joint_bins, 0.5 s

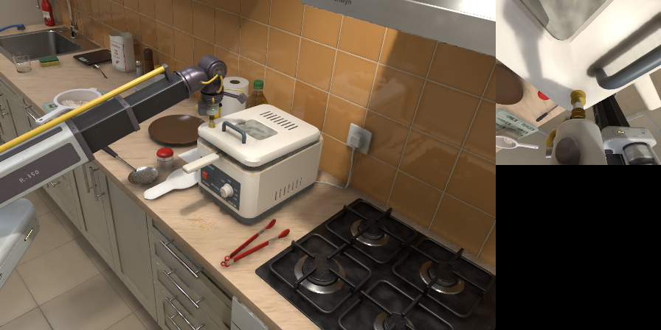R joints -37 106 117 143 0 -106 19, 616 430 244, 0 0 -100, 31 -95 0, 40. Torso joints 644. Camera 729 -699 875, 0 83 -56, 100 3 5

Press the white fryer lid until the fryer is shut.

128 122 127 127 128 134 128 255 128
